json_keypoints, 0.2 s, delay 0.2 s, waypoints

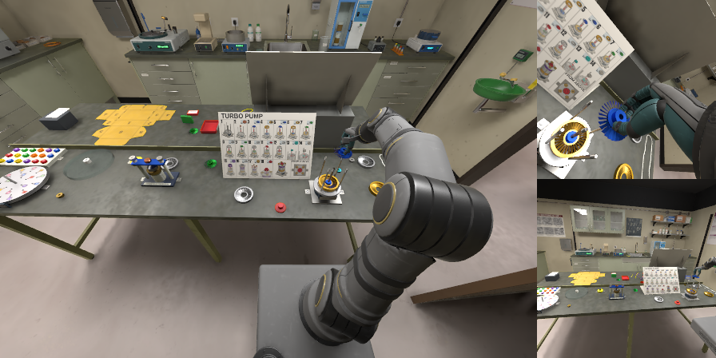R 527 -122 253, 6 0 -100, 100 0 6, 17, tips 13 23 104, 18 54 105, 4 51 105. Base. Head 0 50. Camera 16 158 688, 64 0 -77, 0 -100 0
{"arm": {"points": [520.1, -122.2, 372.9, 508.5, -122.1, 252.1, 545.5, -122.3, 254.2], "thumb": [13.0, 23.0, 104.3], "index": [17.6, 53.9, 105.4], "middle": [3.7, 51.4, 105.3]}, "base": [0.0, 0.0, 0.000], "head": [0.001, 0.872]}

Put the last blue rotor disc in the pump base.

{"arm": {"points": [511.7, -110.5, 355.7, 507.9, -110.9, 235.3, 529.5, -110.9, 236.5], "thumb": [13.8, 27.8, 103.3], "index": [17.1, 50.5, 104.3], "middle": [3.1, 51.1, 104.9]}, "base": [0.0, -0.8, 0.000], "head": [0.012, 0.872]}
